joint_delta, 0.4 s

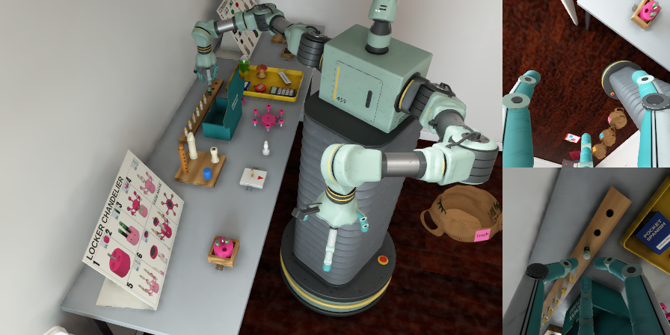R joints 106 117 -118 69 -118 89 -12, 75 -769 101, 0 0 -100, -49 87 0, 29, tips 0 -22 146, 20 11 147, -19 11 146. L joints 115 37 -103 78 -112 120 -91, 556 257 402, 0 0 -100, 0 -100 0, 142, tips 0 82 147, 71 -41 147, -71 -41 147. Torso joints 423. Base. Camera 1080 540 1236, -48 -50 -72, -70 71 -2

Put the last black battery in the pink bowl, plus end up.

R503501493496501493500500t500501500i500500500m500500500 B500500500
